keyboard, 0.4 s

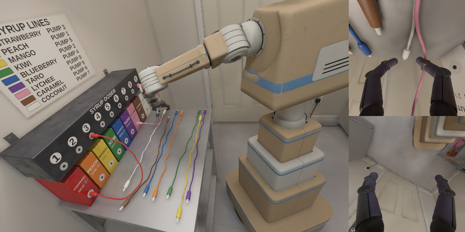R 696 324 954, 0 100 0, -97 0 -25, 126, tips 0 -74 146, 0 74 147. L -207 573 911, 4 80 60, -100 -1 7, 41, tips 0 30 147, 0 -29 146. Base. Camera 609, -13 57 81, 98 22 0

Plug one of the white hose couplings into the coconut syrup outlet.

L> f13 w2 e1 x13 thumb 0 -9 -1 index 0 6 1
